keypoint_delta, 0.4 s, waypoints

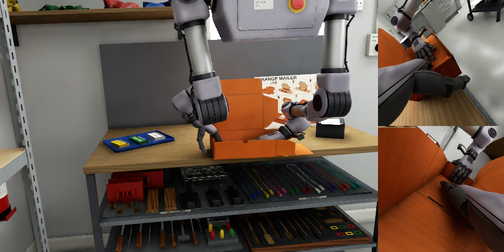R 289 456 1215, -30 95 -3, -95 -30 -3, 29, tips 55 104 74, 30 143 97, 5 154 101, -20 145 98, -44 122 85. L 58 393 1202, -6 100 1, -100 -6 -3, 35, tips 77 -31 107, 24 -81 125, 5 -81 125, -14 -85 122, -39 -99 105. Base. Camera 1214, -1 23 97, 100 4 0

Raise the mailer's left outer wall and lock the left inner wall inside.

R498512498509498494536514497t499500500i499494506m500471522r502484514l500500501 L515508497526505498516496499t500500500i500504500m500506499r500500500l500498498 B500500500
